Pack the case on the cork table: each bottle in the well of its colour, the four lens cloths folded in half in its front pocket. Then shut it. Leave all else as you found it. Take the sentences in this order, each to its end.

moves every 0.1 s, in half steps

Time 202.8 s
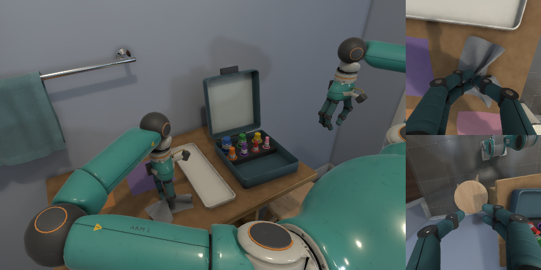C533 R606612435500600500408500460031t500476646i512523647m488523646e678572421 L470636383500600501547501412000t500508644i512493646m488495645e442585314

L503516495
L503518495
L503518495i500503499m500503499
L501516496
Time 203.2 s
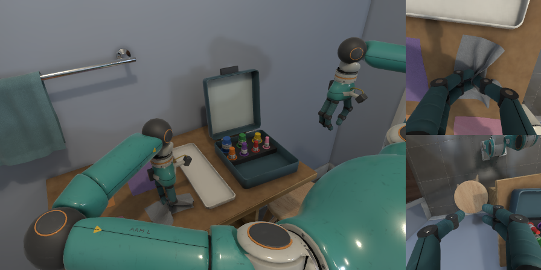C533 R606612435500600500408500460031t500476646i512523647m488523646e678572421 L471640382500600501547501412000t500507644i512493646m488495645e442586313

L501512496
L502508498
L500506500
hold
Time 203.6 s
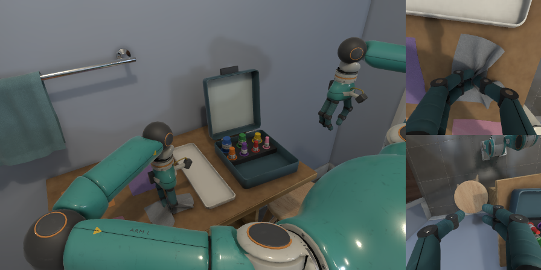C533 R606612435500600500408500460031t500476646i512523647m488523646e678572421 L471642382500600501548501412000t500508644i512493646m488495646e442587313

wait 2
Lt500500499i500500499m500499500
Lt500513502i500486502m500486502
Lt500528502i500472502m500472502
Lt500531501i500471501m500468501
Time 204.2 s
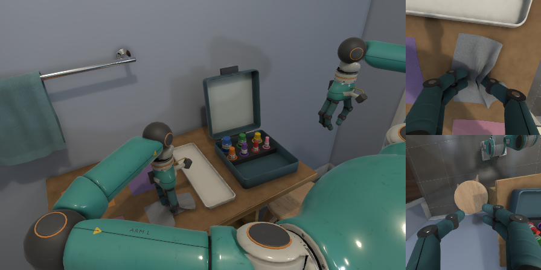C533 R606612435500600500408500460031t500476646i512523647m488523646e678572421 L471642382500600501548501412032t500526646i512476648m488477648e442587313

Li500479499
Li500489499m500488499
hold
hold
hold
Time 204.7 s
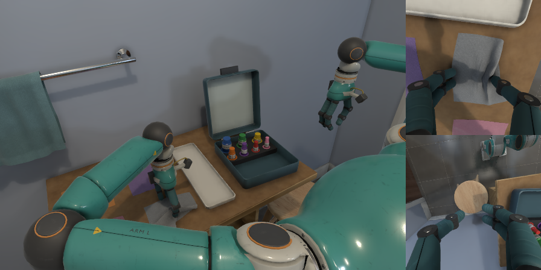C533 R606612435500600500408500460031t500476646i512523647m488523646e678572421 L471642382500600501548501412064t500541645i512461647m488460647e442587313

hold
L502500498t500498500i500501500m500501500
L503500495t500495500i500504500m500504500
L503500495i500505500m500505500
L503500495t500496500m500505500
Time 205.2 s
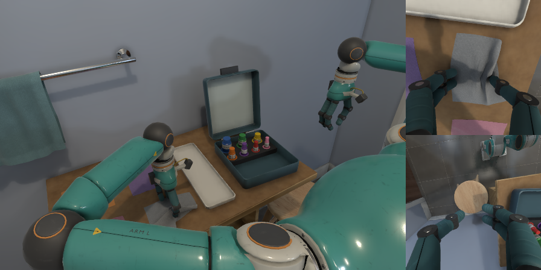C533 R606612435500600500408500460031t500476646i512523647m488523646e678572421 L472642381500600501548501412057t500537645i512463647m488463647e442586313

Lt500496500
Lt500499500
L500500500i500501500
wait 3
L500502500
L500504500
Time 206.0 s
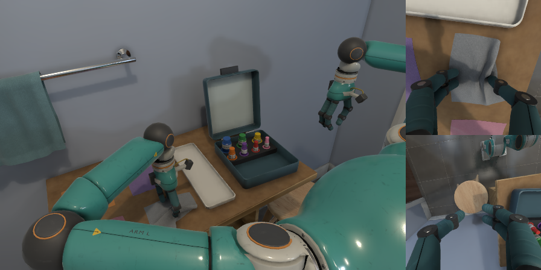C533 R606612435500600500408500460031t500476646i512523647m488523646e678572421 L472642381500600501548501412053t500535645i512466647m488466647e441586312

L500504500
L500504500
hold
L500504500
Lt500503500i500498500m500498500
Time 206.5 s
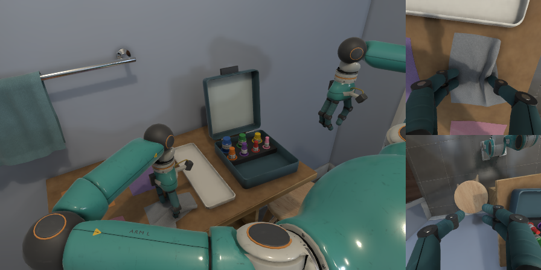C533 R606612435500600500408500460031t500476646i512523647m488523646e678572421 L472643381500600501548501412053t500535645i512466647m488466647e441587312

L498502502
L499502504t500505501i500496500m500496500
L499504504t500506501m500495500
L497502505t500506501i500496500m500495500
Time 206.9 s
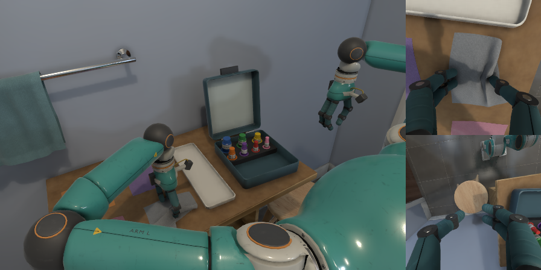C533 R606612435500600500408500460031t500476646i512523647m488523646e678572421 L471643381500600501548501412059t500538646i512463647m488462647e441587313

L497504505t500508500i500496500m500496500
L497504505t500508500i500496500m500497500
L499502504t500509500i500496500m500496500
L499502504t500509500i500496500m500496500
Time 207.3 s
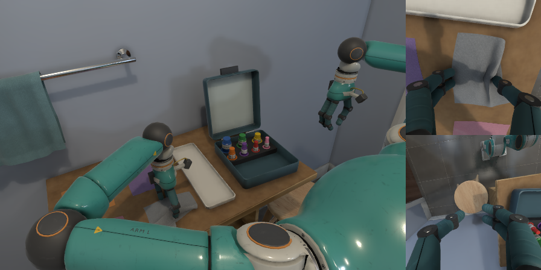C533 R606612435500600500408500460031t500476646i512523647m488523646e678572421 L471643383500600501547500412070t500545646i512458647m488458647e442587314

L497502505t500509499i500495500m500495500
L497502505t500509499i500494500m500494500
L497504505t500508499
L497502505t500507500i500495500m500495500
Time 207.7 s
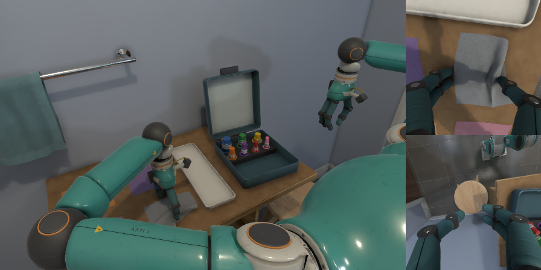C533 R606612435500600500408500460031t500476646i512523647m488523646e678572421 L470643383500600501548501412085t500555645i512453647m488454647e442588315

L497502505m500493500
L497504506t500503500i500496500m500492500
L497502506t500503499i500496499m500490499
L497502505t500502500i500496500m500490499
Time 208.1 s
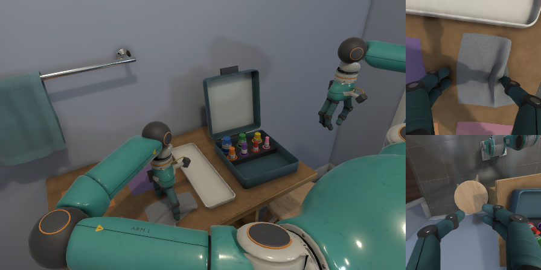C533 R606612435500600500408500460031t500476646i512523647m488523646e678572421 L470643385500600501548501412095t500560645i512448647m488448647e442588315

L497502505t500502500i500495500m500491499
L497502505m500498500
L495502507t500502500i500493499m500499500
L495502507i500492499
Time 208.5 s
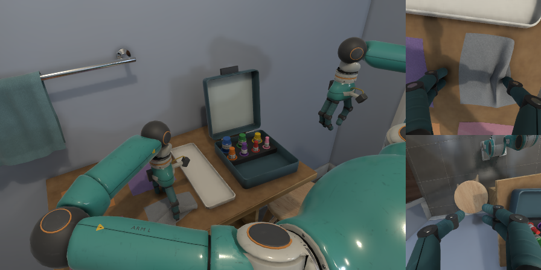C533 R606612435500600500408500460031t500476646i512523647m488523646e678572421 L469643386500600501547501412104t500563644i512444647m488441646e442588316

L497502506t500503500i500492499m500498500
L497502505i500497500
L497502505t500503501i500497501m500496501
L497502505
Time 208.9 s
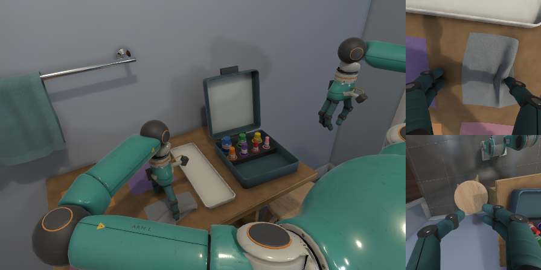C533 R606612435500600500408500460031t500476646i512523647m488523646e678572421 L468643387500600501548500412113t500568644i512437646m488438646e442588317

Li500499500m500498500
hold
L500504500t500498501
hold
Lt500497501
L500500500503500504500t500496501
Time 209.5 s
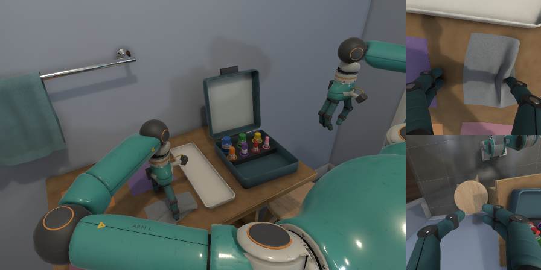C533 R606612435500600500408500460031t500476646i512523647m488523646e678572421 L468643387500600500548500412116t500569645i512436646m488436646e442589317

L500500498505500505500t500495502
L500500498507500505500t500494502
L500500498509500505500t500494502
L500502500t500494501
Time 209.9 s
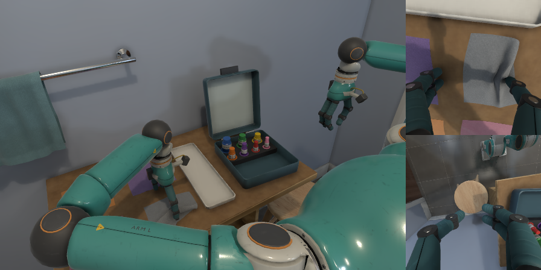C533 R606612435500600500408500460031t500476646i512523647m488523646e678572421 L468642387497600504548505412115t500568645i512436646m488436646e442588316

L500502500506500503500t500493501
L500504498t500493501
L502504498t500493502
L501504496t500493502
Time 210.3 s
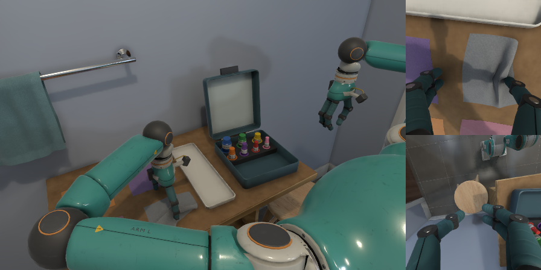C533 R606612435500600500408500460031t500476646i512523647m488523646e678572421 L469642386496600505547506412113t500566645i512436646m488436646e442588315

L503502494t500493502
L505504491
L505504489
L505504489
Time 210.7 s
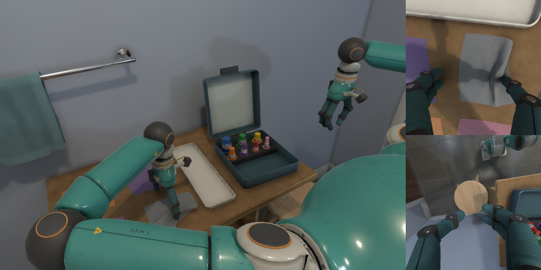C533 R606612435500600500408500460031t500476646i512523647m488523646e678572421 L470641385496600506547507412107t500560647i512436646m488436646e442587314

L507504489t500500499
L506504487t500503499
L506504487t500505499
L506502487t500506499
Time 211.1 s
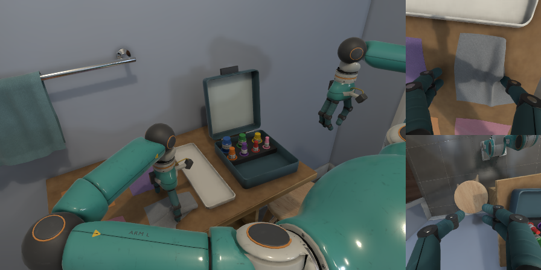C533 R606612435500600500408500460031t500476646i512523647m488523646e678572421 L471642382496600506547507412107t500560646i512436646m488436646e441587312

L506504487t500507499
L505502489t500506499
L505502489t500505499
L507502489t500502499
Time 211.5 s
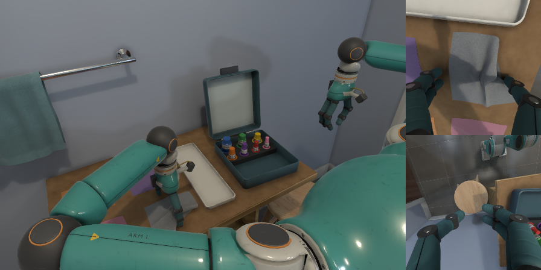C533 R606612435500600500408500460031t500476646i512523647m488523646e678572421 L472642380496600506547508412113t500566645i512436646m488436646e441586310

L507502489t500501500
L505502491t500500501
L505504491
L507504489t500501500
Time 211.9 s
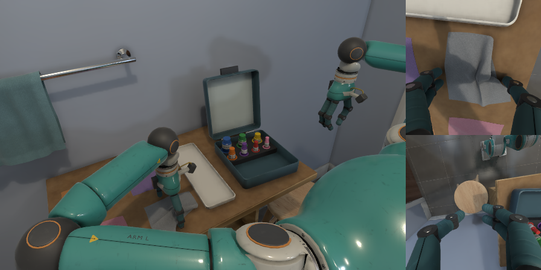C533 R606612435500600500408500460031t500476646i512523647m488523646e678572421 L473642378496600506547507412109t500562647i512436646m488436646e441586308

L506504487t500503499
L506504487
L505504489t500504498
L503502494t500504499
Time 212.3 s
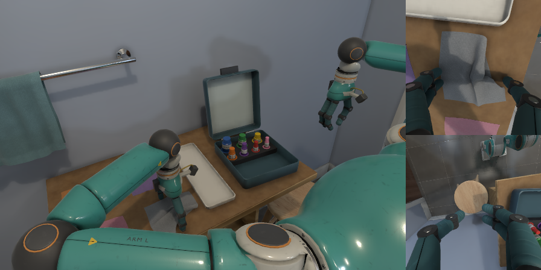C533 R606612435500600500408500460031t500476646i512523647m488523646e678572421 L474642376496600506547507412111t500564645i512436646m488436646e441586307

L503502495t500504499
hold
hold
hold
L500494500498500498500t500491500i500509500m500509500
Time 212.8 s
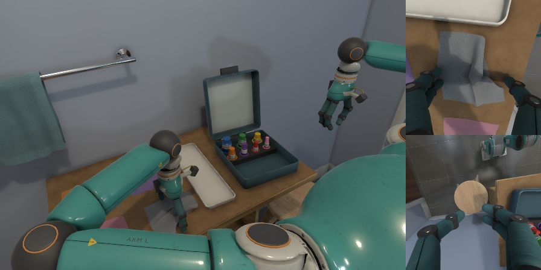C533 R606612435500600500408500460031t500476646i512523647m488523646e678572421 L474642375496600506547507412113t500566645i512436646m488436646e441586306

L500488500493500495500t500487500i500513500m500512500
L501484504489500493500t500488500i500513500m500512500
L501484508484502490500t500492500i500513500m500512500
L504488512484500490500i500512500m500512500
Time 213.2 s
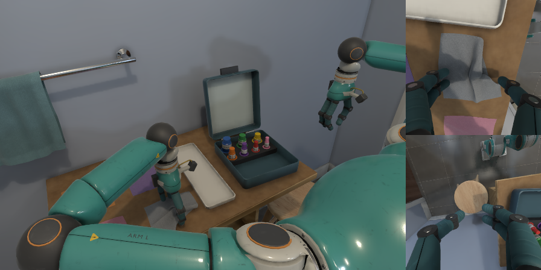C533 R606612435500600500408500460031t500476646i512523647m488523646e678572421 L475639376501600498547498412086t500553645i512451646m488450646e441586310

L506494513484500490500t500496500i500506500m500505500
L506500511487500492500t500494500i500504500m500505500
L506504511489500493500t500491500
L505506509491500495500t500500501i500504500m500504500
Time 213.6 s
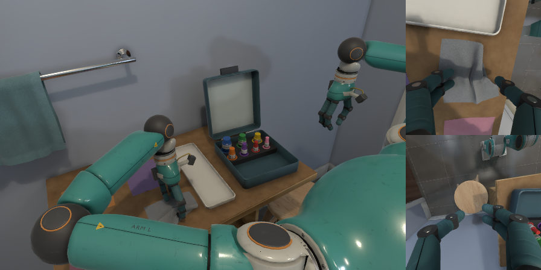C533 R606612435500600500408500460031t500476646i512523647m488523646e678572421 L476638378508599488547485413072t500546645i512458646m488458646e442587318

L503508508495500497500t500500501i500501500m500501500
L501508504t500499500i500501500m500501500
L500508500t500493499i500503500m500503500
Lt500496499i500499500m500499500
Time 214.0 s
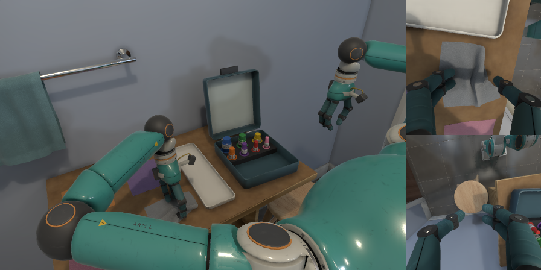C533 R606612435500600500408500460031t500476646i512523647m488523646e678572421 L477640379509599486546483413068t500544646i512460646m488460647e442589319

L500502500t500498500i500501500m500501500
Li500499500m500499500
Li500499500m500499500
hold
L500502500
hold
L502504500
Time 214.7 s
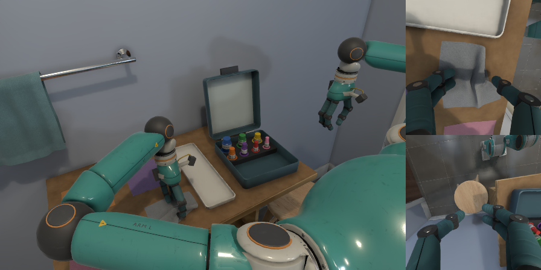C533 R606612435500600500408500460031t500476646i512523647m488523646e678572421 L477640379509599486546483413066t500542645i512459646m488459646e442589319

L502504500
L500504500
L500504498
hold
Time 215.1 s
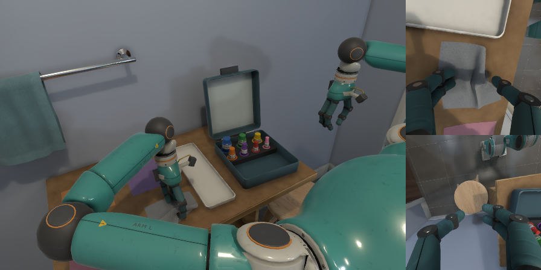C533 R606612435500600500408500460031t500476646i512523647m488523646e678572421 L477641379509599486546483413066t500542645i512459646m488459646e442589319

hold
L498502502
hold
L497504505m500499501
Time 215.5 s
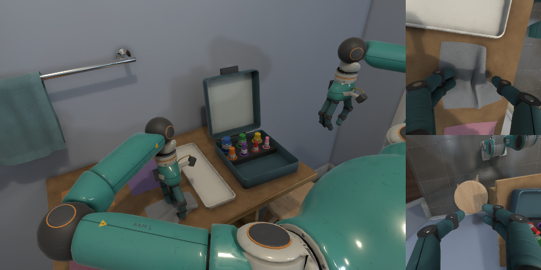C533 R606612435500600500408500460031t500476646i512523647m488523646e678572421 L477641379509599486546483413066t500542645i512459646m488460646e442589319

L495504507
L495504509m500497501
L493504511m500495501
L494504513i500498501m500493501
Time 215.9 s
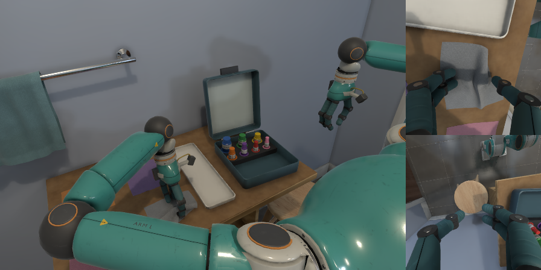C533 R606612435500600500408500460031t500476646i512523647m488523646e678572421 L476641381509599486546483413063t500542645i512461646m488464646e442590321

L493504511m500492501
L493506511i500497501m500491501
L491506511m500491500
L492506513i500495500m500490500
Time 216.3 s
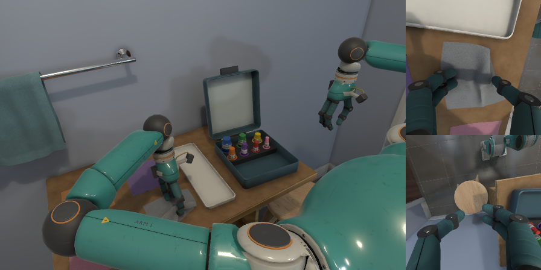C533 R606612435500600500408500460031t500476646i512523647m488523646e678572421 L475641383509599486546484413063t500542645i512462647m488463647e443590322

L492506513m500489500
L491506511i500494500
L493506511m500490500
L493506511i500495500
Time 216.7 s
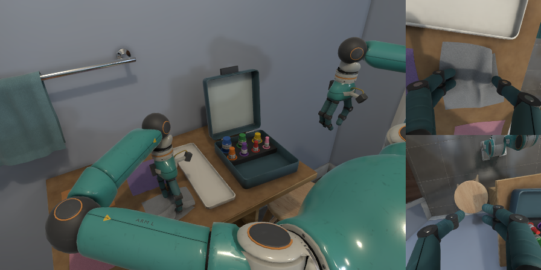C533 R606612435500600500408500460031t500476646i512523647m488523646e678572421 L474641385509599486546484413066t500542645i512460646m488460646e443590324

L491506511
L491506511m500491501
L491506511i500496501
L492506513
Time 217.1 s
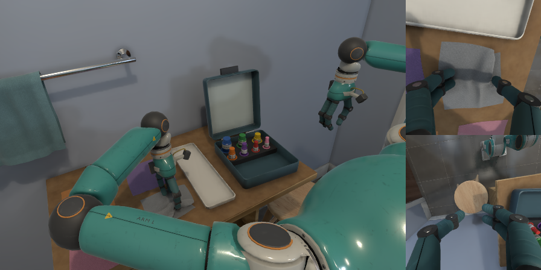C533 R606612435500600500408500460031t500476646i512523647m488523646e678572421 L472641388509599486546484413067t500542645i512458646m488459646e443591326

L494506513
L493506511
L493506509i500496500
L495506509
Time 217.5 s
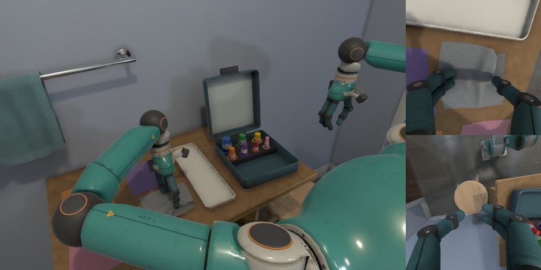C533 R606612435500600500408500460031t500476646i512523647m488523646e678572421 L471641390509599486546484413067t500542645i512459647m488458647e444591327

L495504507m500493501
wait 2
Li500499500
hold
R498500500t500496500i500504500m500504500 L498504502t500496500i500503500m500501500
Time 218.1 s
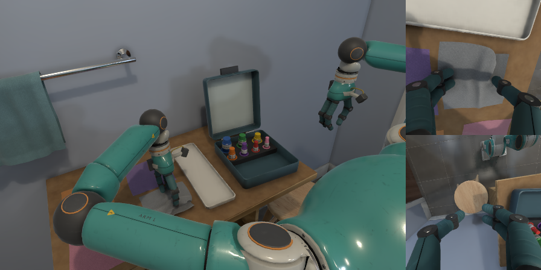C533 R606612435500600500408500460031t500476646i512524647m488524646e678572421 L471641390509599486546484413068t500542645i512457647m488458647e444591328

R489500495500498500500t500490500i500510500m500510500 L496494501502496502500t500495500i500510500m500504500
R481500491500494500500i500509500m500509500 L496484499505490505500t500495500i500510500m500505500
R470500486500490500500 L495478497505482507500t500495500i500505500m500505500
R459500481500488500500 L495480495505476505500t500496500i500503500m500505500
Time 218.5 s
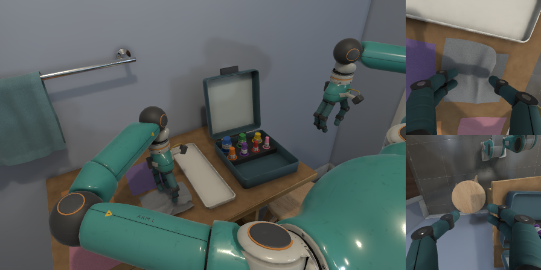C533 R601612432500600500411500455049t500466646i512533647m488533647e674572425 L470637390506599490555488417055t500536646i512465647m488463647e444589326

R453500480500486500500 L491488493503470504500t500498500m500502500
R453500478500486500500 L489492493503468504500t500495499i500506499m500504499
R453500478500486500500 L491494493500468502500t500498500i500502500m500502500
R453500478500486500500 L491494493500468502500t500500501i500499500
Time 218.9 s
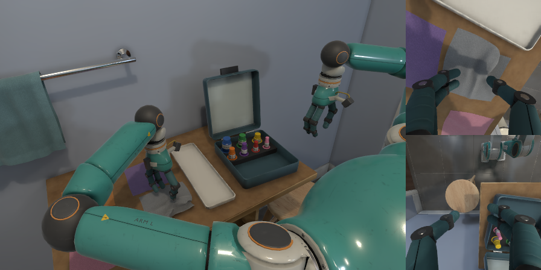C533 R591612428500600500416500446050t500466646i512533647m488533646e664572434 L468636389506600493574491433048t500533645i512469647m488467647e443588323

R451500479500486500500 L489496493500468502500t500502500i500498500
R451500479500486500500 L489496493501468504500t500501500
R453502478500486500500e445494526 L489496493503468504500
R453502480500486500500 L491494493502468502500
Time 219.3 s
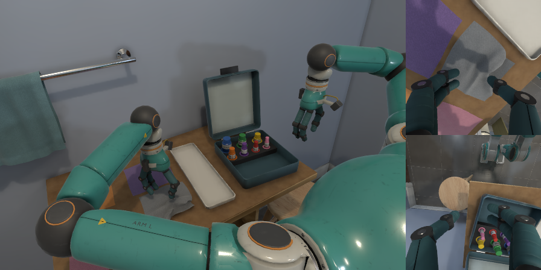C533 R580612423500600500422501437050t500466646i512533647m488533646e651571441 L466635387505600496588494453050t500534645i512467646m488467647e442587320

R453500478500486500500 L491494491500468502500
R453500478500486500500 L489496493500468502500
R453500478500486502500 L489496493502468502500
R451500479498486502500 L491496493503468504500e500488486
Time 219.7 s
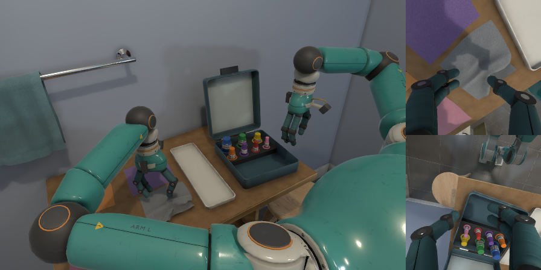C533 R569612419500600500430500429050t500466646i512533647m488533646e638571445 L463634386504600498597495476050t500534645i512467646m488467647e442586316

R451502481498484500500 L491494493501468504500
R453504480500484500500 L491494493500468502500
R451504481500482500500 L491496493500468502500
R451502483500482500500 L491494493500468502500
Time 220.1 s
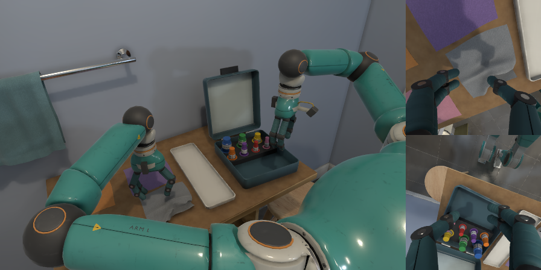C533 R558612414501600500440500420050t500466646i512533647m488533646e624571448 L461632384502600499600498501050t500534645i512467646m488467647e442584314

R451502483500482500500 L491494493502468502500
R451504483500480502500 L491496493502468502500
R451504483500480502500 L491498493500468502500
R451504483500480500500 L489498493500468502500
